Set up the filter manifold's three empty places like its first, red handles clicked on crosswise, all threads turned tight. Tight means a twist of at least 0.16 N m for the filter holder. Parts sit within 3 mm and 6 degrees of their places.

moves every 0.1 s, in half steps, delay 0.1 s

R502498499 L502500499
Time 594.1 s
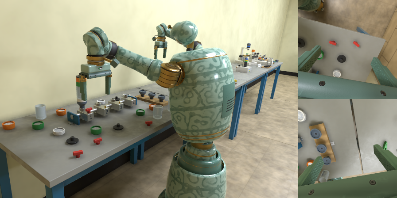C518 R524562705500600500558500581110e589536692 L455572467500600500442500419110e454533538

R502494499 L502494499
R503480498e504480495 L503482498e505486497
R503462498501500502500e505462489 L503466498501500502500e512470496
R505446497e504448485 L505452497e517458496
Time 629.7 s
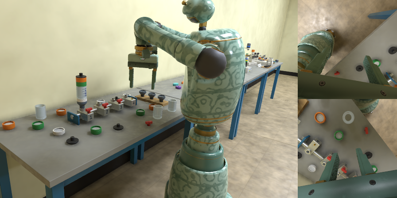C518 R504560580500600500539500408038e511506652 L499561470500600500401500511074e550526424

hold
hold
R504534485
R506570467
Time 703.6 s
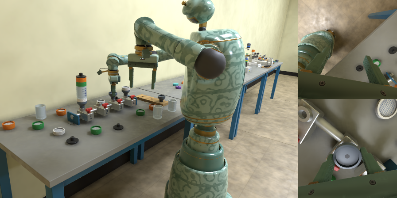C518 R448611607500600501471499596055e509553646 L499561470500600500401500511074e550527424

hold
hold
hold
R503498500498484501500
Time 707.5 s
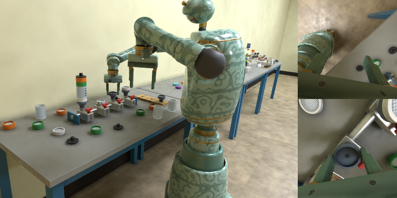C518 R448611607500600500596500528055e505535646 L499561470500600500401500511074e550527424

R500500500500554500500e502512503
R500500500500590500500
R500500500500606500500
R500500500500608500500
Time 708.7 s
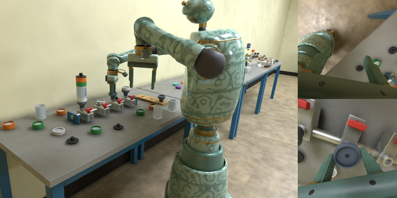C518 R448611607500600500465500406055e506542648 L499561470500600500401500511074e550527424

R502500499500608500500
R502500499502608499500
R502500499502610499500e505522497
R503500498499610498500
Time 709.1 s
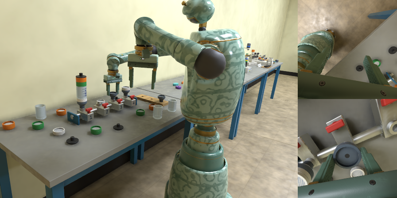C518 R448611608499600501414500450055e507545648 L499561470500600500401500511074e550527424

R503500498499608498500
R502500499499608498500
R502500499499608498500
R502500499500604497500
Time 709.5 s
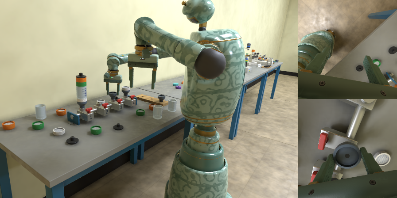C518 R448611608499600500406499535055e508549648 L499561470500600500401500511074e550527424

R500500497499590498500
R500500497499572498500
R500500497499554498500
R500500497499540498500
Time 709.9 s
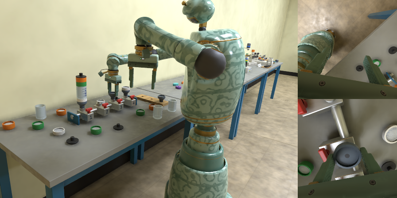C518 R448611608500600501430499572055e508551647 L499561470500600500401500511074e550527424

R500500497499522498500
hold
hold
R500500500500500500500
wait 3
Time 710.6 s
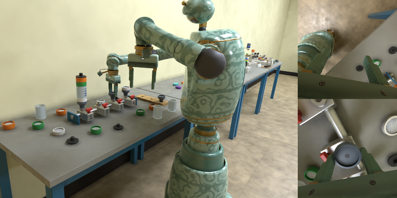C518 R448611607500600501437499578055e508551647 L499561470500600500401500511074e550527424

hold
hold
hold
hold
R500500500500500500515
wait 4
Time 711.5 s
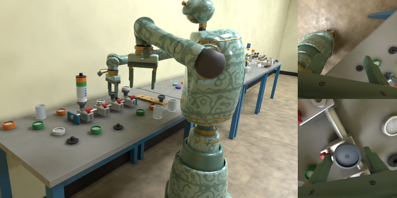C518 R448611607500600501437500578070e508551647 L499561470500600500401500511074e550527424

hold
R505462504498500501500 L496506539500504500500
R514424510 L490514580500506500500
R539408531 L488522613500508500500
R567416554499500498503 L490528626500510500500
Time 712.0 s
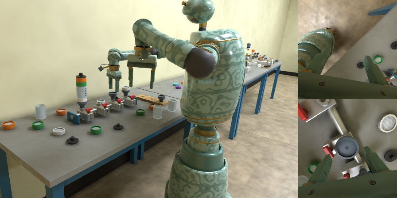C518 R452599610499600500437499578070e510545654 L497564484500600500401500514074e537527427

R584422568 L497532632502512499500
R592426572499498498500 L502536633502512499500
R595432573 L507540629501510502500
R596436575 L512542628501510502500
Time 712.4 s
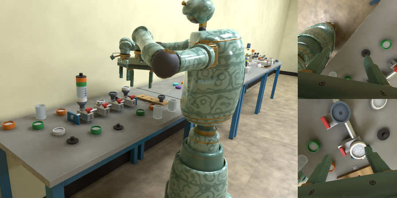C518 R470584625499600500437500577073e522538674 L497571511500600499402500522074e512533443

R597438576 L519546628503512500500e406532607
R600440577500498497500 L525550627502512499500e419534615
R603446577 L530552623502510499500e434542622
R604450579 L533554621501510502500
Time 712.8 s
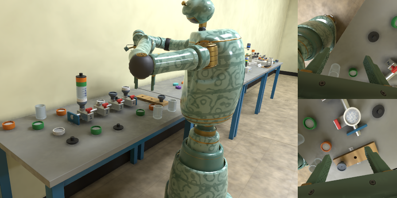C518 R492571642499600500436500577073e541532690 L502583540501600499405501530074e494540467

R603456582 L540560616501510502500
R603458582502498499500 L543562614503512500500
R605464580 L548564611503512500500
R603470577 L552566605503510500500
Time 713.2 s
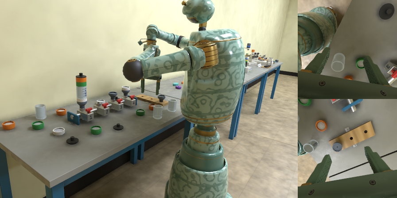C518 R511564657499600500435499576073e568527699 L509594560500600499407500537074e489549492

R587478566 L554568602503510500500
R565484547 L552568595501510502500
R536492526 L540564572501510502500
L526556545502508499500
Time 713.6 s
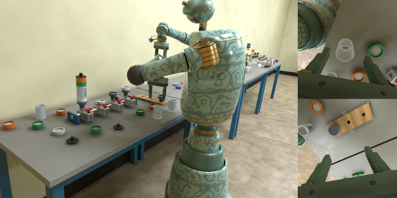C518 R525561668500600500435500576073e586527699 L520610580500600499410500544074e492559513

L514534520502504499500e510516518
Le501502504
L500500500
hold
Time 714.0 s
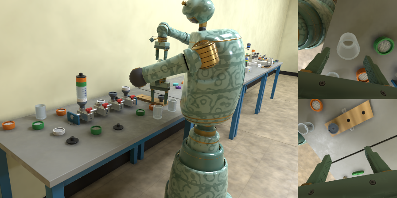C518 R525561668500600500435500576073e586527699 L521613582500600500411500545074e493561516

L499504498
L498522497
L497540495
L497548495
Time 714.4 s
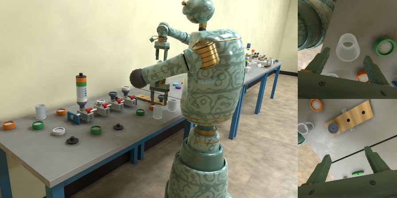C518 R524561668500600500435500576073e586527699 L521617581500600500411500545074e494563515

L499544498e505516494
L500530500e502502499
L500516500e498494501
hold
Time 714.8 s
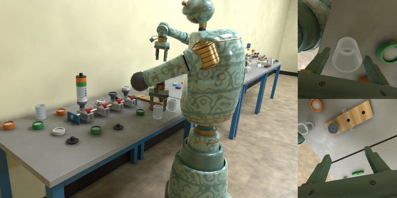C518 R524561668500600500435500576073e586527699 L520624581500600500411500545074e495564514

hold
hold
L500500500500500500478
hold
hold
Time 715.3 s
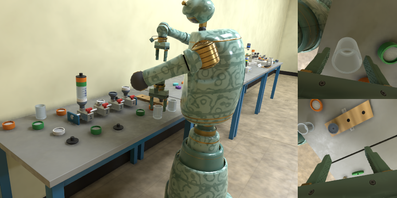C518 R524561668500600500435500576073e586527699 L520624581500600500411500545056e495564514

hold
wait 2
L490468490500494500500
L476438476500486500500
L452426453500476500500
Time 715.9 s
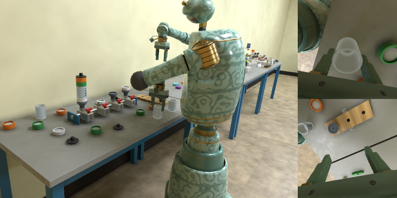C518 R524561668500600500435500576073e586527699 L518618579500600500409500541055e493561512

L436432433500468500500
L425438421500466500500
L421442418500466500500
L420446417497466500500
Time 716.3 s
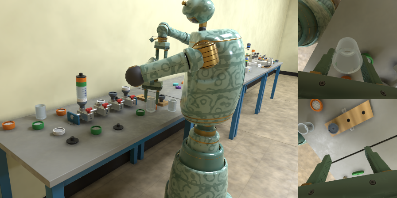C518 R524561668500600500435500576073e586527699 L504605564500600501402500519055e490553493

L419448415497464500500
L418452414498464501500
L418456414500464500500
L418460414500466500500
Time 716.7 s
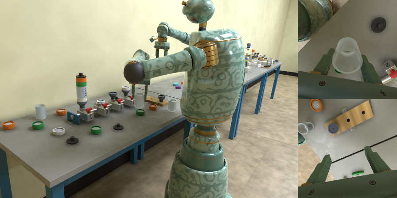C518 R524561668500600500435500576073e586527699 L489596549500600501400500496055e492546474

L415462413498466501500
L414468411498464501500
L414472411498464501500
L417478412500466500500
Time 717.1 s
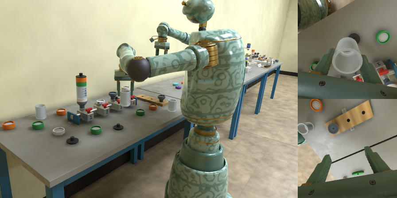C518 R524561668500600500435500576073e586527699 L469588528500600500405500468055e497540462

L420480417498468501500
L435486431498474501500
L452492448498480501500
L473496472
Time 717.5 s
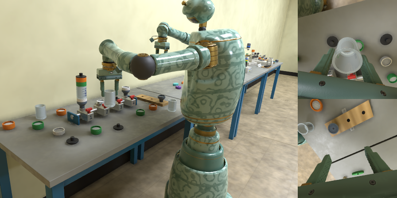C518 R524561668500600500435500576073e586527699 L455585513500600500413500450055e500537457

hold
hold
hold
hold
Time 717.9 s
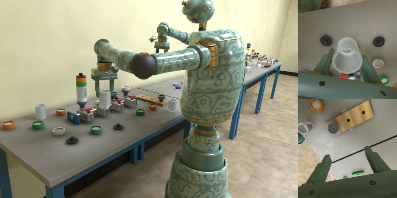C518 R524561668500600500435500576073e586527699 L454585512500600500414500449055e500537457

hold
B500500498
B500501492
B500503482
B500505472
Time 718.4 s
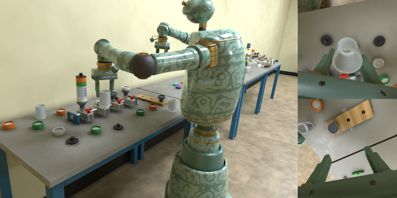C518 R527561669500600500437500578073e589527699 L452585515500600500413500451055e497537459

B500507462
B500508454
B501509446
B501510439
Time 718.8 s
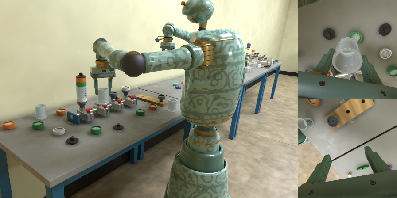C518 R539561672500600500446500584073e607527695 L448585527500600500408500461055e485537468

B501512432
B501512426
B501513422
B501514419
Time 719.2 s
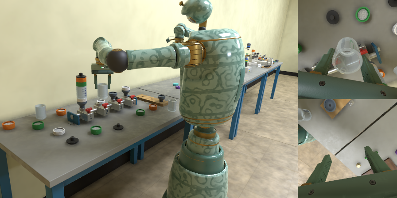C518 R561561675500600500464500593073e634527683 L444585552500600500402500480055e467537488

B501514416
B501514415
B501514416
B501514417
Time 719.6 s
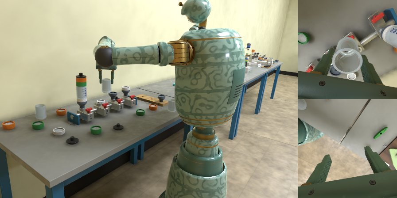C518 R593561673500600500490500600073e661527663 L446585586500600500400500508055e452537514

B501513420
B501513423
B501512428
B500511433
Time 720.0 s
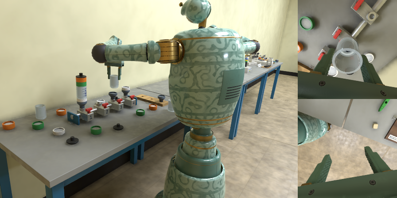C518 R614561665500600500510500599073e681527639 L453585609500600500404500527055e444537541

B500510441
B500509448
B501508456
B500506465
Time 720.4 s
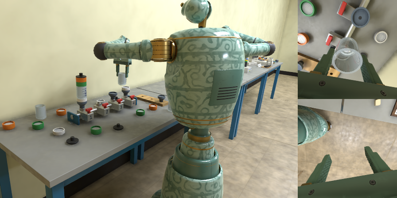C518 R632561655500600500528500596073e692527620 L463585629500600500410500545055e442537561

B500504475
B500502485
hold
hold
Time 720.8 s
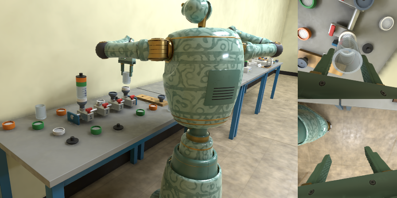C518 R637561651500600500533500594073e695527614 L467585634500600500413500549055e442537567

hold
hold
hold
L499502498
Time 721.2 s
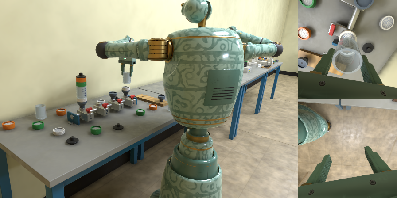C518 R637561651500600500533500594073e695527614 L467585634500600500413500549055e442537567

L499506496
L498508494
L498508494
L497508492
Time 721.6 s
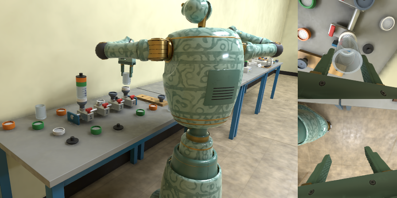C518 R637561651500600500533500594073e695527614 L466587633500600500413500549055e442538566

L497508492
L497508492
L498510494
L499510496
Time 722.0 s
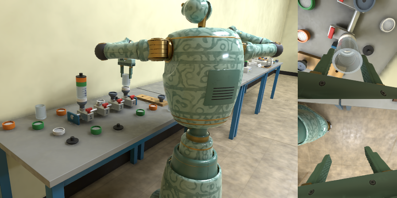C518 R637561651500600500533500594073e695527614 L466588632500600500413500549055e441539564

L500510497
L500510497
L499510498
L499510498
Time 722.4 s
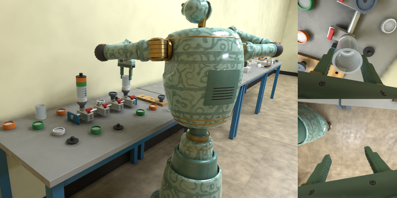C518 R637561651500600500533500594073e695527614 L466591632500600500413500549055e441540564

hold
L500506500
L500508500
L502510499
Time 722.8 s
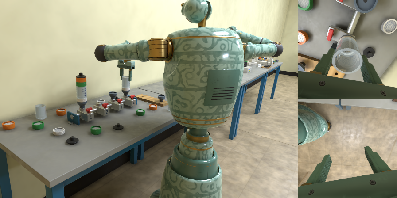C518 R637561651500600500533500594073e695527614 L466592632500600501413500549055e442541564

L500498500
hold
hold
hold
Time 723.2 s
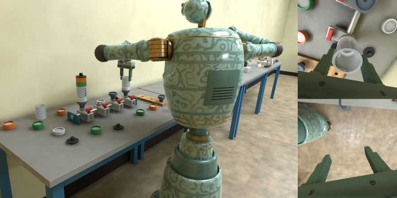C518 R637561652500600500533500594073e695527614 L466592632500600500413500549055e442541564

hold
hold
L500500497500500500515
hold
hold
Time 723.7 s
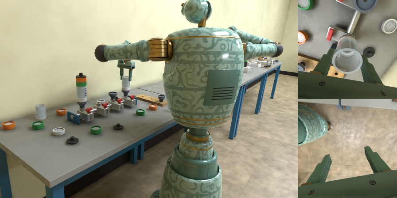C518 R637561652500600500533500594073e695527614 L466592632500600500413500549070e442541564

hold
hold
L500498500
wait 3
L499466498
L492434499
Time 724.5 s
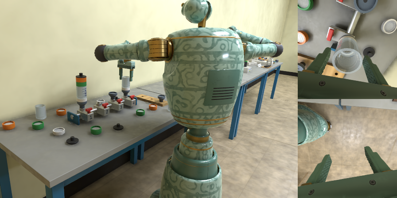C518 R637561651500600500533500594073e695527614 L466592632500600500413500549070e441540564

L467428501
L439444503500502500503
L410466504
L396490504
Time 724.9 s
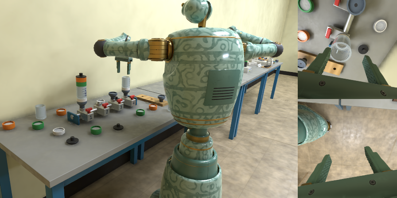C518 R637561651500600500533500594073e695527614 L457578632500600500413500550073e440532562

L406526505
L425560504
L441592502500502500500
L450608501
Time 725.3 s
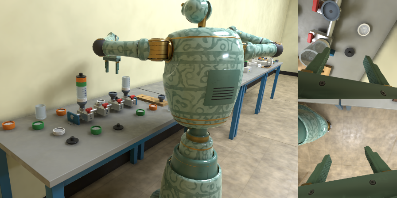C518 R637561651500600500533500594073e695527614 L439586633500600500413500550073e440536561

L452616502
L455616502501502502500
L457616501
L461610500
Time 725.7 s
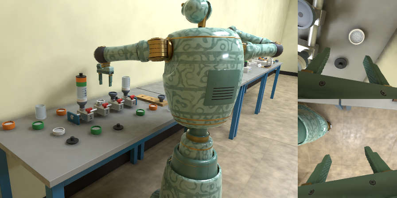C518 R637561651500600500533500594073e695527614 L427612634501600500414501551073e443547564

L473592499
L486568500
L494538499
hold
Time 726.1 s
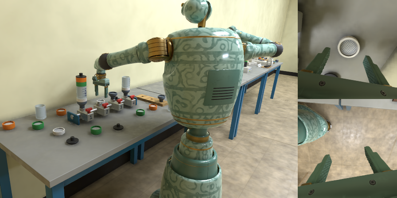C518 R637561652500600500533500594073e695527614 L423626634501600500414501551073e447554568

hold
hold
L499516498
L497530495
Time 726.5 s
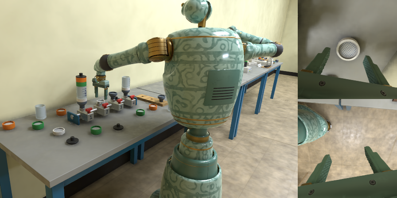C518 R637561651500600500533500594073e695527614 L423627634500600500414500551073e447554568

L497536495
L499530498
L502520499
L502510499
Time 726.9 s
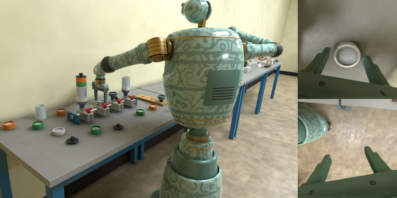C518 R637561652500600500533500594073e695527614 L423634633500600500414500551073e449557570

hold
L500500500
L500500500500500503478
hold
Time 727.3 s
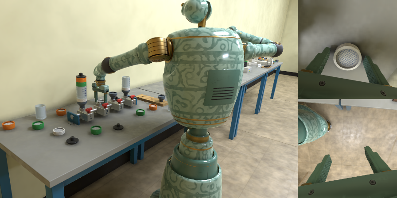C518 R637561651500600500533500594073e695527614 L422635633500600500414500551073e450558570

L500498500500500500500
hold
hold
hold
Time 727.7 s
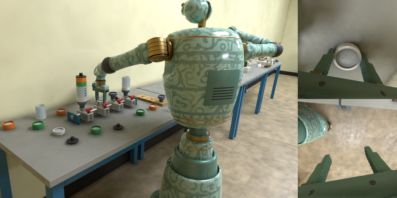C518 R637561651500600500533500594073e695527614 L422635633500600500414500551055e450558570

hold
L504468495
L510432490
L520406479500502500500
L530396469
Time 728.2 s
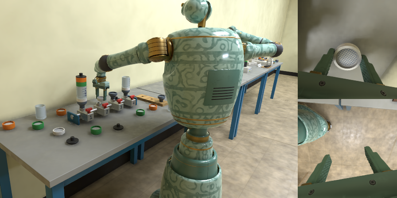C518 R637561651500600500533500594073e695527614 L425621631499600500415499552055e444552563

L538392464499502498500
L540394460499502498500
L546410454
L553430446499502498500
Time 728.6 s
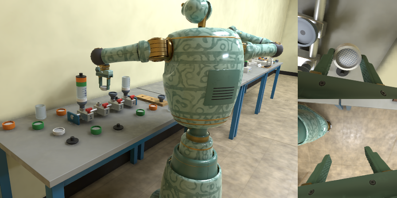C518 R637561651500600500533500594073e695527614 L433603623499600501415499553055e438542551

L566462437
L570494432
L558520443
L539530461499502498500
